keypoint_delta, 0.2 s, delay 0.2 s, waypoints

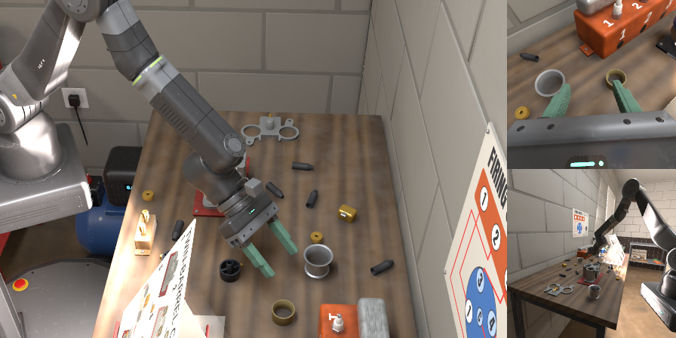R 50 946 805, 60 63 -49, -62 -2 -79, 64. Base. Camera 1028, 0 67 75, 100 0 0

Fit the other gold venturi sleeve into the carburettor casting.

R519516481477487430438491474 B500500500
